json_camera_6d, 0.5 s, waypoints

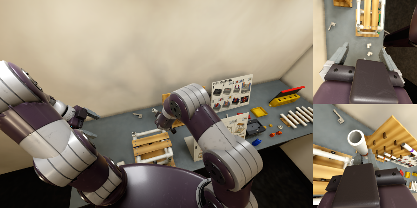R 35 74 821, -1 -7 100, 61 -79 -5, 19. L -296 108 617, 51 49 71, 13 77 -62, 94. Base. Camera 990, 0 -63 -78
{"right": {"position": [0.035, 0.074, 0.821], "rotation": [-0.790, -0.611, -0.053, 0.613, -0.789, -0.048], "gripper": 0.019}, "left": {"position": [-0.296, 0.108, 0.617], "rotation": [0.852, -0.409, -0.328, 0.131, 0.772, -0.622], "gripper": 0.094}, "base": [0.000, 0.000, 0.000]}

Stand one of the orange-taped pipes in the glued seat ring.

{"right": {"position": [-0.144, 0.139, 0.765], "rotation": [-0.504, -0.825, -0.256, 0.700, -0.563, 0.439], "gripper": 0.000}, "left": {"position": [-0.296, 0.108, 0.617], "rotation": [0.852, -0.409, -0.328, 0.131, 0.772, -0.621], "gripper": 0.094}, "base": [0.000, 0.000, 0.000]}
